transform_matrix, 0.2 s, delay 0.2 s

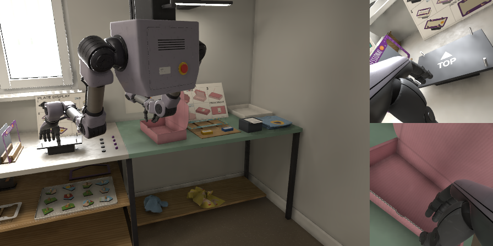R 539 -328 127, 8 19 -98, -21 -96 -20, 26, tips 15 26 124, 22 67 125, 5 67 125, -13 68 122, -33 69 110. L 631 228 108, 0 0 -100, -100 0 0, 96, tips 15 12 123, 26 -105 124, 5 -106 125, -16 -106 122, -40 -102 103. Base. Camera -862 659 610, 71 -65 -29, -68 -73 -2
right matrix: 0.975 -0.210 0.076 0.539 -0.221 -0.957 0.190 -0.328 0.033 -0.202 -0.979 0.127; gripper: 0.026; thumb: 0.015 0.026 0.124; index: 0.022 0.067 0.125; middle: 0.005 0.067 0.125; ring: -0.013 0.068 0.122; little: -0.033 0.069 0.110
left matrix: 0.000 -1.000 0.001 0.631 -1.000 0.000 0.001 0.228 -0.001 -0.001 -1.000 0.108; gripper: 0.096; thumb: 0.015 0.012 0.123; index: 0.026 -0.105 0.124; middle: 0.005 -0.106 0.125; ring: -0.016 -0.106 0.122; little: -0.040 -0.102 0.103
base: 0.000 0.000 0.000

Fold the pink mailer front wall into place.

right matrix: 0.961 -0.263 0.089 0.549 -0.276 -0.943 0.187 -0.328 0.034 -0.204 -0.978 0.126; index: 0.022 0.067 0.126; ring: -0.013 0.067 0.122; little: -0.032 0.069 0.109
left matrix: 0.000 -1.000 0.000 0.631 -1.000 0.000 0.000 0.228 0.000 0.000 -1.000 0.108
